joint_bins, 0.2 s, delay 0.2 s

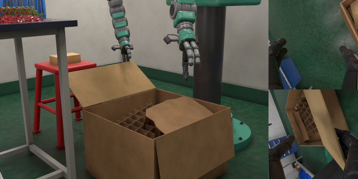R joints 6 30 17 26 67 15 -15, 458 -116 478, 11 77 -62, -8 -62 -78, 81, tips 0 -49 146, 12 48 147, -12 49 147. L joints 26 21 11 29 36 -14 -10, 485 627 581, 16 55 -82, -23 -79 -58, 119, tips 0 69 146, 12 -66 147, -12 -68 147. Camera 1035 1577 815, -33 -91 -27, -94 34 -2

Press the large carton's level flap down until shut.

114 123 141 134 133 120 113 161 128 128 128 128 128 128 128 128 128 128 128 128 128 128 128 128 240 128 128 128 128 128 128 128 128 128
